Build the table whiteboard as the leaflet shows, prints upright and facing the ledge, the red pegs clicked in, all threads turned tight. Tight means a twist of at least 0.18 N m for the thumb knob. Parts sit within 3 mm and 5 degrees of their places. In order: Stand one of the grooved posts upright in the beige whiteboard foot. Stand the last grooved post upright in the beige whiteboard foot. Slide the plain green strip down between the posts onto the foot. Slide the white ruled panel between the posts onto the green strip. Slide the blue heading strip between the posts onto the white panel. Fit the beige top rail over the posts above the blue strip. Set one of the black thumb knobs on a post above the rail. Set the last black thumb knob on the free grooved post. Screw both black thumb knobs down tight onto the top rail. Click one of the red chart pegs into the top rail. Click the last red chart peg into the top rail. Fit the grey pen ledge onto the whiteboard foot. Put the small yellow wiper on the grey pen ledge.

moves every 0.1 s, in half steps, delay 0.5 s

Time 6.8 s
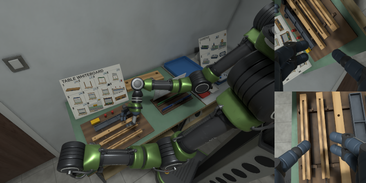C547 R484683357453583470446500584031t500476645i512523647m488523647e587631389 L450669306509579561471561426037t500528645i512473646m488473646e533637297

hold
hold
hold
R502518502
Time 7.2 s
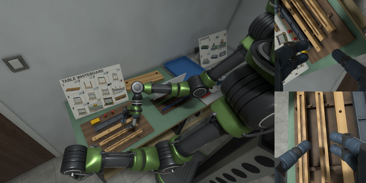C547 R483689357453583470446500584031t500476645i512523647m488523647e587639389 L450675306509579561471561426037t500528645i512473646m488473646e532645296

R500538502
R501566504
R501582506
R503584506
R503572504
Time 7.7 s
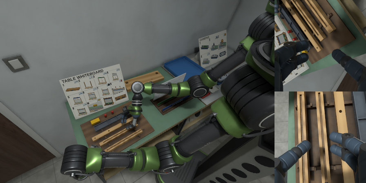C547 R483689356453583470446500584031t500476645i512523647m488523647e587639389 L450675306509579561471561426037t500528645i512473646m488473646e532645296

R502552502
R502536502
R504520501
hold
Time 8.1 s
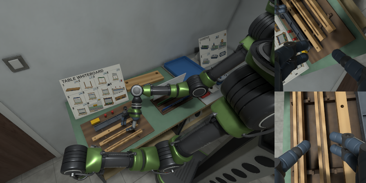C547 R483698357453583470446500584031t500476645i512523647m488523647e585639389 L450675306509579561471561426037t500528645i512473646m488473646e532645296

hold
Rt500504500i500496500m500496500
Rt500505500i500495500m500495500
R502498500i500495500m500495500
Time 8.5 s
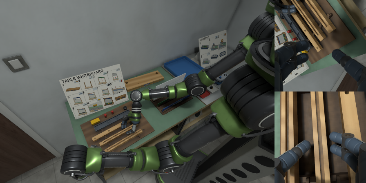C547 R483708357453583470446500584031t500476645i512523647m488523647e583637390 L450675306509579561471561426037t500528645i512473646m488473646e532645296

Rt500505500i500495500m500495500
Rt500505500i500495500m500495500
Rt500501500i500495500m500495500
Rt500504499i500497499m500497499
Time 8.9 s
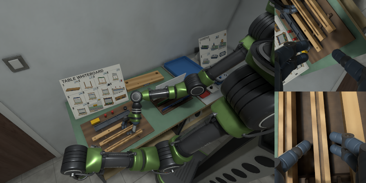C547 R483710357453583470446500584029t500476645i512523647m488523647e582636390 L450675306509579561471561426037t500528645i512473646m488473646e532646296

Rt500510496i500493497m500493497
Rt500516493i500489495m500489495
Rt500516493
Rt500516493i500488495m500488495
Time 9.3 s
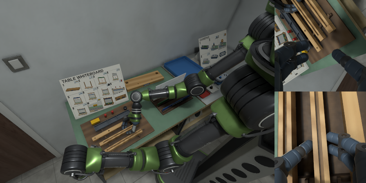C547 R483709357453583470446500584019t500481646i512517647m488517647e582636390 L450675306509579561471561426037t500528645i512473646m488473646e532645296

R502492500t500515494i500487495m500487495
R502484500
R502472500
R504462501
R504446501
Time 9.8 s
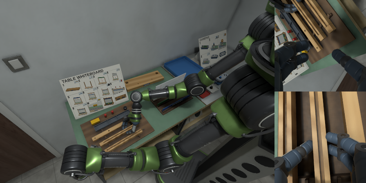C547 R483710357453583470446500584017t500483645i512517646m488516646e582636390 L450675306509579561471561426037t500528645i512473646m488473646e532646296

R504436501
R502436500
R502448500
R502466500
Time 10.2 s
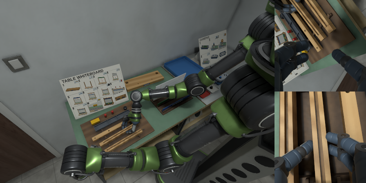C547 R483708357453583470446500584016t500483645i512517646m488517646e583637390 L450675306509579561471561426037t500528645i512473646m488473646e532646296

hold
hold
hold
hold
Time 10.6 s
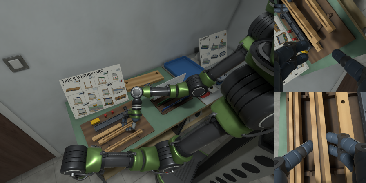C547 R483698357453583470446500584016t500483645i512517646m488517646e586639390 L450675306509579561471561426037t500528645i512473646m488473646e532646296

R508494509503496504500
R511490518507492507500
R518482536516486512500
R521476551523480514500
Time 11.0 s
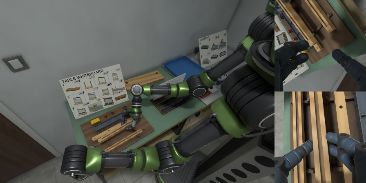C547 R483694357453583470446500584016t500483645i512517646m488517646e586639390 L450675306509579561471561426037t500528645i512473646m488473646e532645296

R523470563527474518500
R524468569529470517500
R520466570530468519500
R514466573532468519500
R508468572532468519500
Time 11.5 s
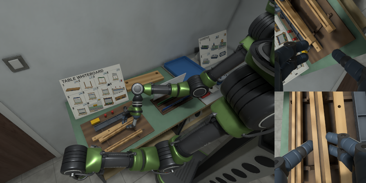C547 R484693360452583471443495582016t500483645i512517646m488517646e588640390 L450675306509579561471561426037t500528645i512473646m488473646e532646296

R502466573532468519500
R496466574532468519500
R492464572532468519500
R488466573532468519500
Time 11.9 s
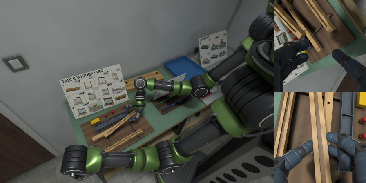C547 R487688371447582476432477570016t500483645i512517646m488517646e591642392 L450675306509579561471561426037t500528645i512473646m488473646e532645296

R486466571532468519500
R484466572532468519500
R482466572532468519500
R482466572532468519500
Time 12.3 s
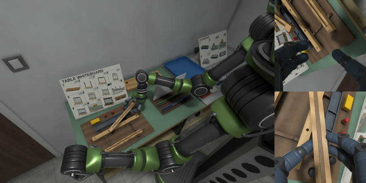C547 R487683383442579480425458550016t500483645i512517646m488517646e592642394 L450675306509579561471561426037t500528645i512473646m488473646e532645296

R484466572531468517500
R487466569531468517500
R489468569531468517500
R493468568531468517500
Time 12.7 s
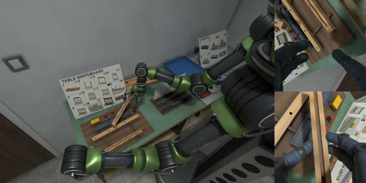C547 R485678395437576483423442527016t500483645i512517646m488517646e590641397 L450675306509579561471561426037t500528645i512473646m488473646e532645296

R495468568531468517500
R501468567531468517500
R505472564531468517500
R509472563531468517500
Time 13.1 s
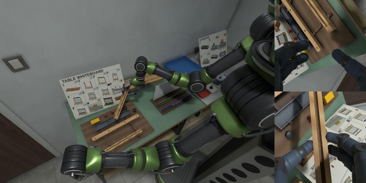C547 R481672407433572484427432501016t500483645i512517646m488517646e589640400 L450675306509579561471561426037t500528645i512473646m488473646e532645296

R511474563531468517500
R514476562531466517500
R516478562531466517500
R518480562533466517500
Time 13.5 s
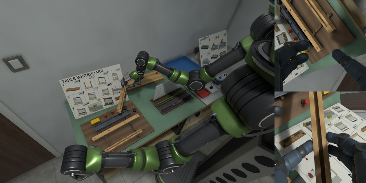C547 R479667418429568483436427475016t500483645i512517646m488517646e589640402 L450675306509579561471561426037t500528645i512473646m488473646e532645296

R518480560533468517500
R520482558533468517500
R518484558531468515500
R515488556531468515500
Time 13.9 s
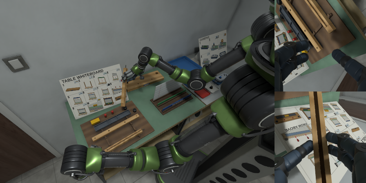C547 R480663429426564481450428451016t500483645i512517646m488517646e591641405 L450675306509579561471561426037t500528645i512473646m488473646e532645296

R513490557531468515500
R511492555531468517500
R509492555531468517500t500514495i500486495
R505494554531468517500
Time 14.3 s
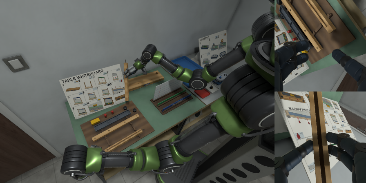C547 R483660439424561478469436430016t500483645i512517646m488517646e595642407 L450675306509579561471561426037t500528645i512473646m488473646e532645296

R503498554533466517500
R499500553533466517500
R495500554533468515500
R490502552531468515500
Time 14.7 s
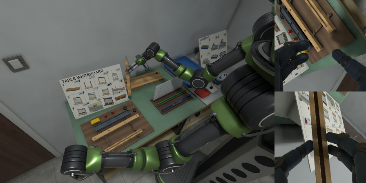C547 R485658448424559474489448416016t500483645i512517646m488517646e598643410 L450675306509579561471561426037t500528645i512473646m488473646e532645296

R487502553531468515500
R484504551531468517500
R484506549531468515500
R487512543527474514500
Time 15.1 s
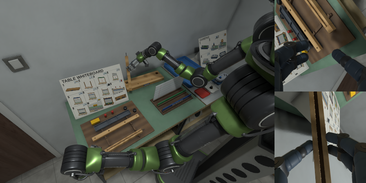C547 R485658457424557469511464407016t500483645i512516646m488516646e600643413 L450675306509579561471561426037t500528645i512473646m488473646e532645296

R489518534520480511500
R495520521513488508500
R500518510
hold
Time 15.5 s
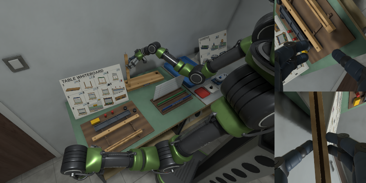C547 R482659465425556465531483407016t500483645i512516646m488516646e598641418 L450675306509579561471561426037t500528645i512473646m488473646e532645296

R502506500
hold
hold
hold
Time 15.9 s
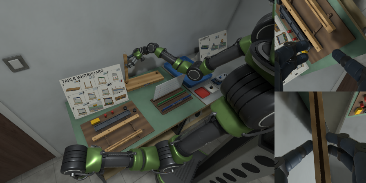C547 R480661472426556462544497410016t500483645i512516646m488516646e596638423 L450675306509579561471561426037t500528645i512473646m488473646e532645296

hold
R504498501
R504500501
R504504501
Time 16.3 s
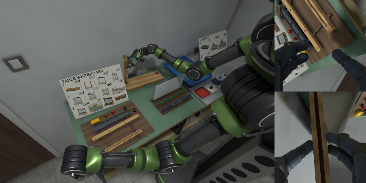C547 R479663472426556462545499411016t500483645i512516646m488516646e596638423 L450675306509579561471561426037t500528645i512473646m488473646e532645296

R504510501
R504512499
R504512499
R504510499
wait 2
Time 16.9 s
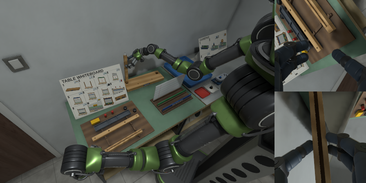C547 R480663472426556462545499411016t500483645i512516646m488516646e596638423 L450675306509579561471561426037t500528645i512473646m488473646e532645296

R502500500
hold
hold
hold
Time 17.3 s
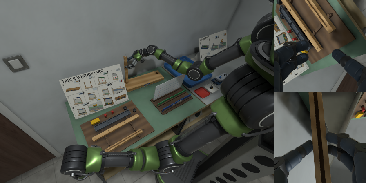C547 R480666472426556462545499411016t500483645i512516646m488516646e596638423 L450675306509579561471561426037t500528645i512473646m488473646e532645296

R504502501
R504508501
R504514501
R502520500
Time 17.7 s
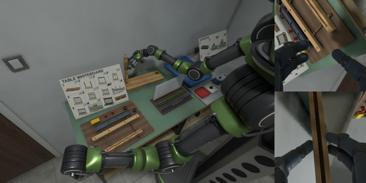C547 R480666472426556462545499410016t500483645i512516646m488516646e596638423 L450675306509579561471561426037t500528645i512473646m488473646e532645296

R502520500
R502516500t500511496i500490496m500490496
R502508500t500504499i500496499m500496499
Rt500499500i500501500m500501500
Rt500498500i500502500m500502500
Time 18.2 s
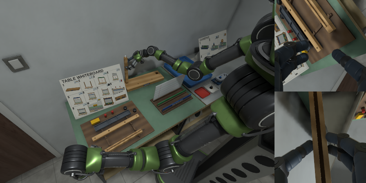C547 R480668472426556462545499411016t500483645i512516646m488516646e596638423 L450675306509579561471561426037t500528645i512473646m488473646e532645296

R504498499t500497500i500503500m500503500
Rt500496500i500504500m500504500
Rt500494500i500506500m500506500
hold
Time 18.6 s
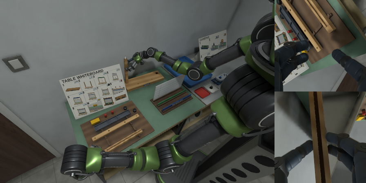C547 R480671472426556462545499411017t500482645i512517646m488517646e596638423 L450675306509579561471561426037t500528645i512473646m488473646e532645296

hold
Ri500502500
hold
hold
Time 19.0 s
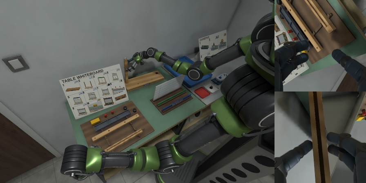C547 R480671472426556462545499411024t500479645i512520647m488520647e596638423 L450675306509579561471561426037t500528645i512473646m488473646e532645296

hold
hold
hold
hold
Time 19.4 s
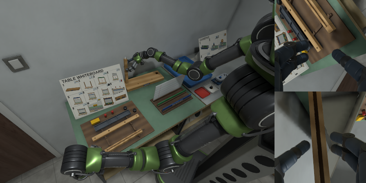C547 R480671472426556462545499410033t500474645i512524647m488524647e596638423 L450675306509579561471561426037t500528645i512473646m488473646e532645296

hold
hold
hold
hold
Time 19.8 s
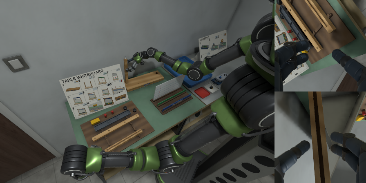C547 R480671472426556462545499410034t500474645i512525647m488525647e596638423 L450675306509579561471561426037t500528645i512473646m488473646e532645296

hold
hold
hold
R509494503
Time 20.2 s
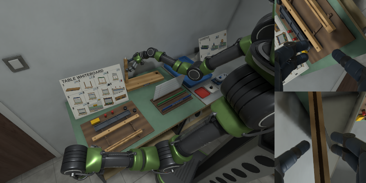C547 R480671472426556462545499410034t500474645i512525647m488525647e596638423 L450675306509579561471561426037t500528645i512473646m488473646e532645296

R517488505i500499500
R534480507502496500500t500504499i500496499m500497499
R549476502502492498500t500501500i500499500m500499500
R561480480505484495500t500505499i500496499m500496499
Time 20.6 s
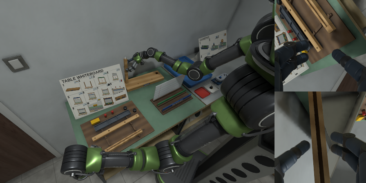C547 R480671472426556462545499410034t500474645i512525647m488525647e596638423 L450675306509579561471561426037t500528645i512473646m488473646e532645296

R567488450509478492500t500499500i500501500m500500501
R557496417511472490500m500501500
R545504395511472490500t500498501
R525506380511474490500m500501500 L502500500
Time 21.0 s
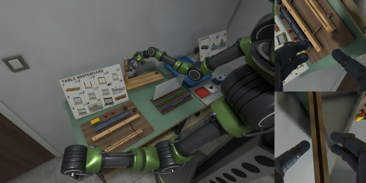C547 R482670473426556462545499411032t500475645i512524647m488524647e598639423 L450675306509579561471561426037t500528645i512473646m488473646e532645296

R509510373509478490500
R496508369507482493500
R488510368505486495500
R482508369503490495500
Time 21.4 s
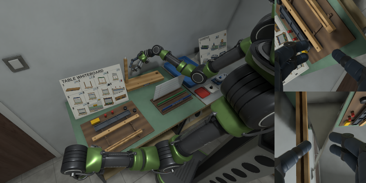C547 R492667467433560457554501416029t500476645i512523646m488523647e604643419 L450675306509579561471561426037t500528645i512473646m488473646e532645296

R478508370503492495500
R476510370503492495500
R474510370504494497500
R474512370504496497500
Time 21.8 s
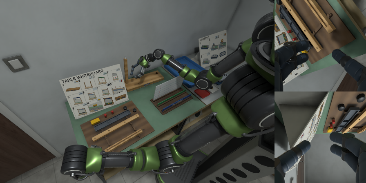C547 R494669446442567453565502424031t500475645i512524646m488524647e608647410 L450675306509579561471561426037t500528645i512473646m488473646e532645296

R474512370502498498500
R472512371502498498500
R472514371502500498500
R474516370502500498500
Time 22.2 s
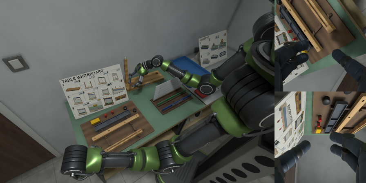C547 R491671424447569451569502427031t500475645i512524646m488524647e610649402 L450675306509579561471561426037t500528645i512473646m488473646e532645296

R474518370502502498500
R476520370502504498500
R479522372502506498500
R481524371500508498500
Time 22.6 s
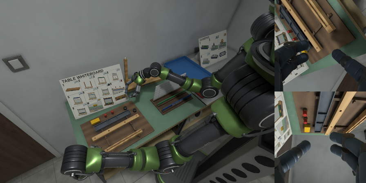C547 R486673402449571452570502429031t500475645i512524646m488524647e610649396 L450675306509579561471561426037t500528645i512473646m488473646e532645296

R481526371500510498500
R481530371500514498500
R483534373500516498500
R484536377500520498500
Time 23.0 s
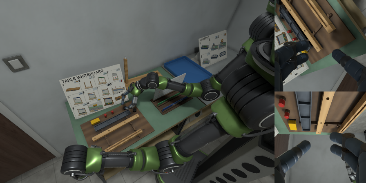C547 R481676381450573453569502428031t500475645i512524646m488524647e607649391 L450675306509579561471561426037t500528645i512473646m488473646e532645296

R485536387500520500500
R489530409500518500500
R493522434500514500500
R498512464
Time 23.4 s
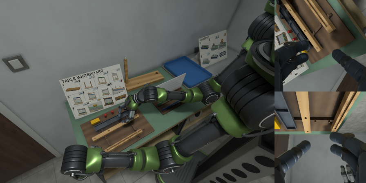C547 R478681359449574456565501424031t500475645i512524646m488524647e603647384 L450675306509579561471561426037t500528645i512473646m488473646e532645296

hold
R501500496
hold
R502498500
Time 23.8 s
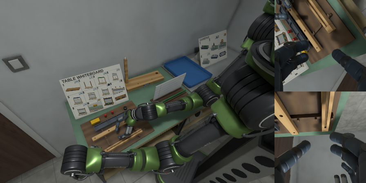C547 R474688340445574462557500418031t500475645i512524646m488524647e597644376 L450675306509579561471561426037t500528645i512473646m488473646e532646296

hold
R502508502
R502526502
R502550502
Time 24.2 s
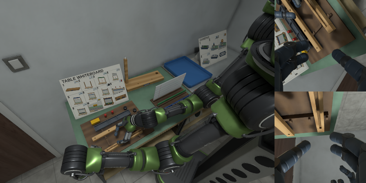C547 R474689335443574464554500416031t500475645i512524646m488524647e595642373 L450675306509579561471561426037t500528645i512473646m488473646e532646296

R504574499
R504582499
R504578499
R504560499
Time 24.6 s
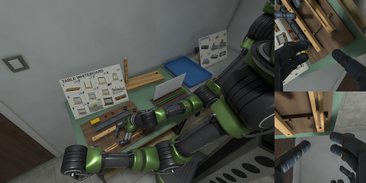C547 R474690335443574464554500416031t500475645i512524646m488524647e595642373 L450675306509579561471561426037t500528645i512473646m488473646e532646296

R502542502
R504526501
hold
R502504500
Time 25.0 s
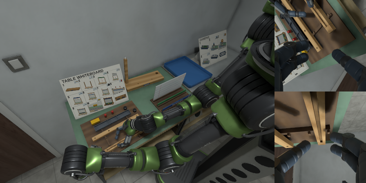C547 R474702335444574464554500416031t500475645i512524646m488524647e593641372 L450675306509579561471561426037t500528645i512473646m488473646e532646296

R502500500
Rt500505500i500496500m500495500
hold
Rt500505500i500496500m500495500
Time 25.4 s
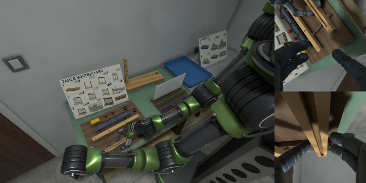C547 R474709335443574464554500416031t500475645i512524646m488524647e591640371 L450675306509579561471561426037t500528645i512473646m488473646e532646296

Rt500505500i500496500m500495500
Rt500505500i500496500m500495500
Rt500501500i500496500m500498500
Rt500502499i500499500
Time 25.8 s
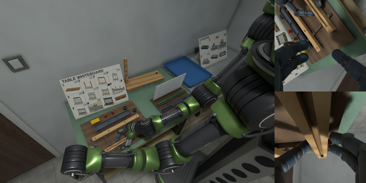C547 R474710335444574464554500416027t500477646i512522646m488522647e591639371 L450675306509579561471561426037t500528645i512473646m488473646e532646296

Rt500508497i500496499m500494498
Rt500514494i500492497m500490496
Rt500517493i500488496m500487495
R502494500
R502488500m500486495
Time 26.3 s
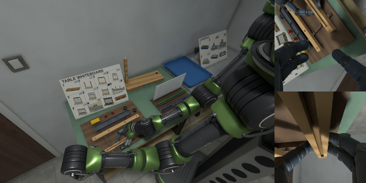C547 R474710335443574464554500416020t500481646i512518647m488518647e591639371 L450675306509579561471561426037t500528645i512473646m488473646e532646296

R502478502i500488495
R504468501
R504454501
R504438501
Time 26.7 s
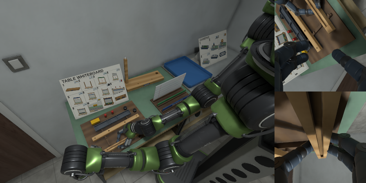C547 R474710335444574464554500416017t500484645i512518646m488517647e591639371 L450675306509579561471561426037t500528645i512473646m488473646e532646296

R502434500
R502440500
R502458500
hold
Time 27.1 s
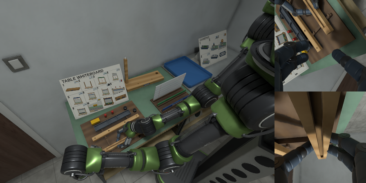C547 R474706335443574464554500416016t500484645i512517646m488517647e592640372 L450675306509579561471561426037t500528645i512473646m488473646e532646296

hold
hold
hold
R509494515501500496500
